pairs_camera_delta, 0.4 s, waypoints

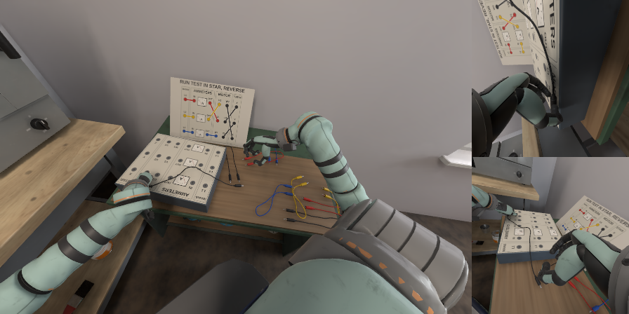R 48 12 514, -43 79 43, -66 -60 44, 12, tips 14 22 90, 14 57 92, 5 37 63. L -361 98 572, -77 25 59, -27 71 -65, 11, tips 14 -23 91, 14 -56 92, 5 -36 62. Base. Head -36 41. Camera 612, 9 -66 -75

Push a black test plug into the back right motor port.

R: position x=+0 y=+0 z=+0 grip=+1 thumb thumb_x=+0 thumb_y=+0 thumb_z=+0 index index_x=-1 index_y=+0 index_z=+0 middle middle_x=+0 middle_y=+0 middle_z=-1 | L: position x=+0 y=+4 z=+3 rotation rx=+0.1 ry=+0.1 rz=+0.1 grip=-6 thumb thumb_x=+0 thumb_y=-5 thumb_z=+0 index index_x=+1 index_y=+5 index_z=+0 middle middle_x=+0 middle_y=+0 middle_z=+0 | head pan=+0.1 tilt=+0.0
